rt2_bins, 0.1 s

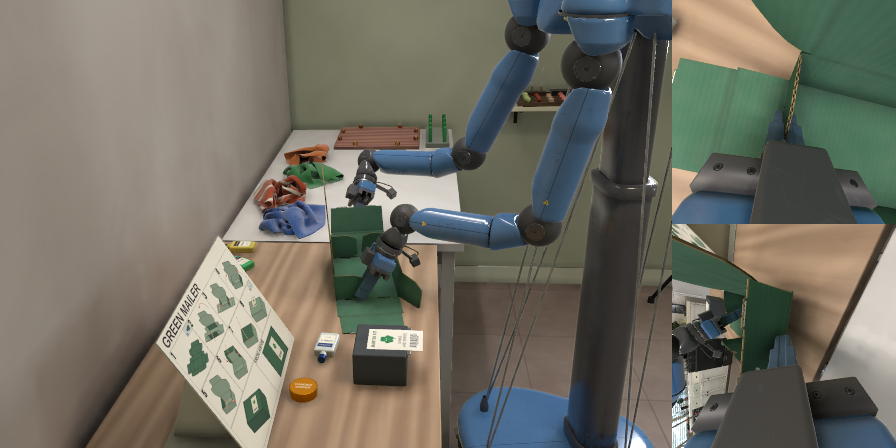R 528 -277 75, 26 76 -59, 34 -65 -68, 0. L 534 39 20, 51 4 -86, 8 -100 0, 6. Base. Camera 618 1571 871, -2 -92 -39, -100 4 -4

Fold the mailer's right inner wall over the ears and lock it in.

0 127 129 128 129 127 129 255 128 128 128 128 128 128 240 128 128 128
